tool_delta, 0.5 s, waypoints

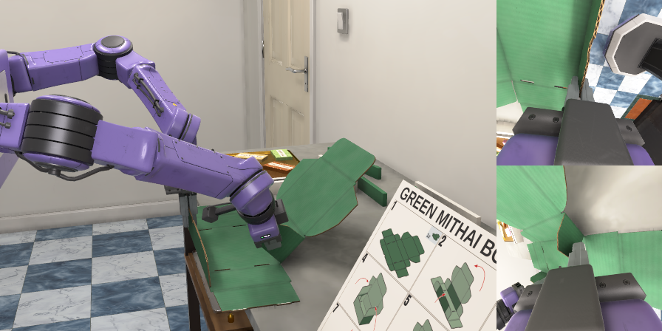R 34 475 1114, 22 77 60, 18 57 -80, 0. L -145 492 1293, 3 100 1, -98 3 -22, 7. Base. Camera 539, -1 27 96, 100 3 0

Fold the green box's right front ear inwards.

R454560459491482499500 L499500504499500500493 B500500500
